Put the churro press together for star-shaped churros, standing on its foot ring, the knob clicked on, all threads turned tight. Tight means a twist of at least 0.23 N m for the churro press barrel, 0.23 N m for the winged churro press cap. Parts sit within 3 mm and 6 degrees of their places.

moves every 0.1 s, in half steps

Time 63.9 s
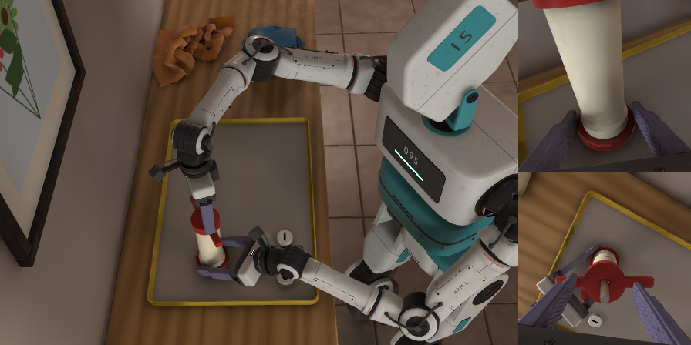C550 R458802467500600500458500591085e490742534 L456846468422550539544500590085e576823413

R499502502500388500500
R500502500500388500500e499502502
R498512499500388500500
R498522499500388500500
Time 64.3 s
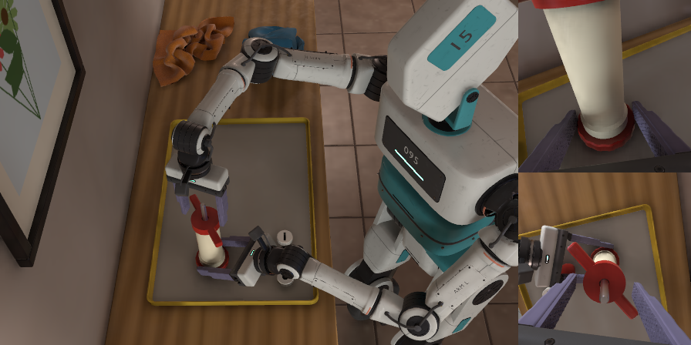C550 R458803467500600500404500527085e490743534 L456846468422550539544500590085e576823413

R500528500500388500500
R500526500500388500500
R499516502500388500500
R499504502500392500500
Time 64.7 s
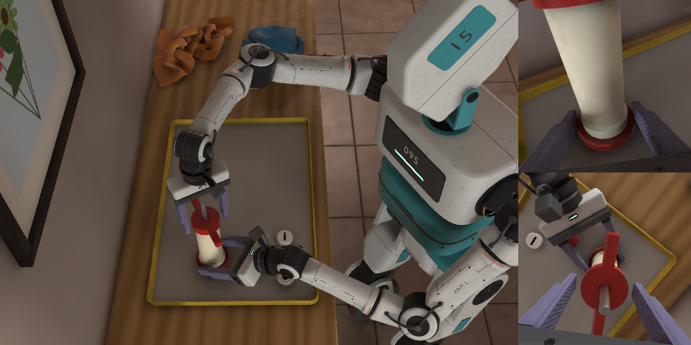C550 R458808467500600500417500445085e489748535 L456846468422550539544500590085e576823413

R500500500500408500500
R500500500500428500460
R498500499500460500460
R498502499500488500460
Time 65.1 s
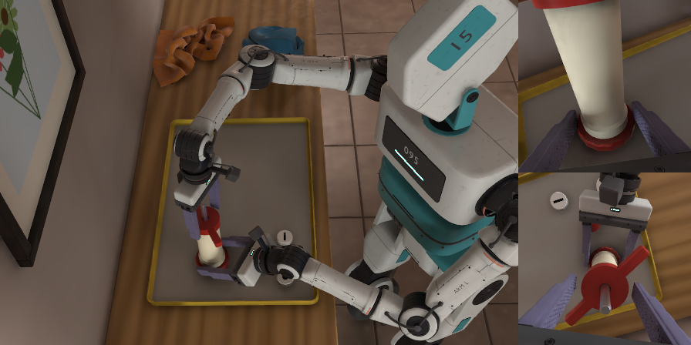C550 R458807467500600500457500410085e488749535 L456846468422550539544500590085e576823413

hold
R500500500500500500460
R500500500500500500490
R500500500500506500490
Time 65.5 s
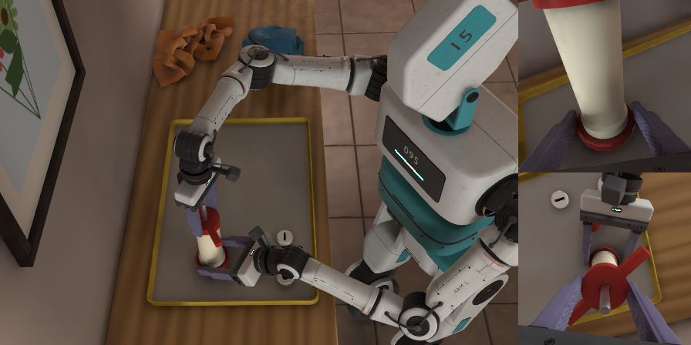C550 R458808467500600500458500409066e488749535 L456846468422550539544500590085e576823413

R500500500500536500490
R500500500501568498500e502490497
R500500500500590500500
R500502500500602500500
